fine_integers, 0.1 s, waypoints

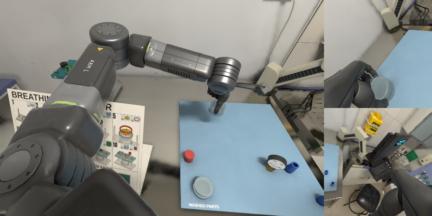R 366 -388 483, 0 0 -100, 100 0 0, 96, tips 15 -12 123, 21 106 124, 4 106 125, -13 107 122, -28 104 102. L 515 171 132, 1 0 -100, -96 -29 -1, 35, tips 15 -13 124, 15 -80 125, 6 -45 63, -10 -43 56, -22 -41 51. Base. Head 41 45. Camera 54 52 545, 53 47 -71, 66 -75 0
36576,-38790,48270,-22200,-22205,-17,9600,1497,-1207,12305,2110,10566,12424,396,10633,12532,-1253,10669,12162,-2814,10437,10222,51539,17081,13173,-25169,18760,-120,3472,1491,-1297,12429,1529,-8008,12540,634,-4530,6281,-1010,-4329,5570,-2187,-4147,5100,0,0,0,7196,7867

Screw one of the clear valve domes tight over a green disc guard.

36599,-38806,48252,-22194,-22206,1,9600,1492,-1200,12307,2113,10562,12425,393,10631,12533,-1256,10666,12164,-2816,10434,10224,50710,20063,13632,-25977,17674,32,1975,1532,-2347,12334,1613,-6937,12437,637,-4458,6243,-1042,-4275,5581,-2120,-4069,5181,19,-37,-2,7193,7867
